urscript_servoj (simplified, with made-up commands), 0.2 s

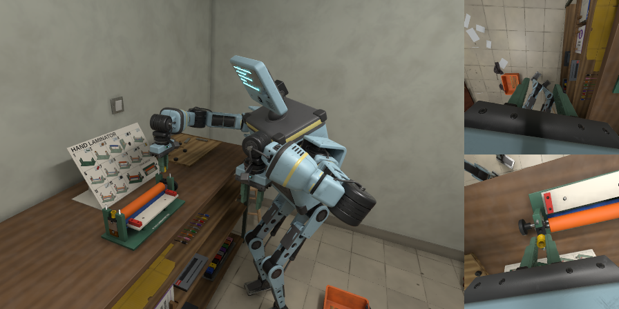R joints 122 14 -83 65 -88 100 -83, 601 -86 171, 0 0 -100, 71 70 0, 16. L joints 127 71 -75 123 107 -109 -94, 380 338 221, 0 0 -100, 51 -86 0, 48. Torso joints 415. Base. Camera 742 987 719, -37 -84 -41, -92 38 5
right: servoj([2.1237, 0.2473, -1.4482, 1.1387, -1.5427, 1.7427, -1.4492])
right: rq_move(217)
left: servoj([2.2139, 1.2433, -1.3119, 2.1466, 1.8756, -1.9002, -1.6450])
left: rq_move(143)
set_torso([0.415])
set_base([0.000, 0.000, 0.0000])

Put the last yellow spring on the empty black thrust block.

right: servoj([2.0967, 0.2592, -1.4622, 1.1637, -1.5600, 1.7181, -1.4491])
right: rq_move(254)
